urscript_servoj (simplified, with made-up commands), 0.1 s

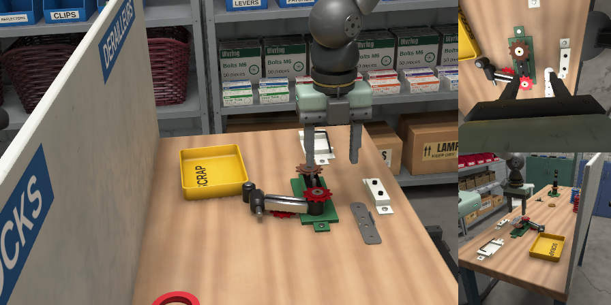R joints 41 33 51 116 -35 48 -59, 491 2 88, 0 0 -100, -100 0 0, 60. Torso joints 496. Camera 662 826 529, 0 -89 -46, -100 4 -6
servoj([0.7093, 0.5841, 0.8945, 2.0163, -0.6182, 0.8356, -1.0331])
rq_move(116)
set_torso([0.496])

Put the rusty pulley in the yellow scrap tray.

servoj([0.7477, 0.6352, 0.8839, 1.9505, -0.6486, 0.8655, -1.0899])
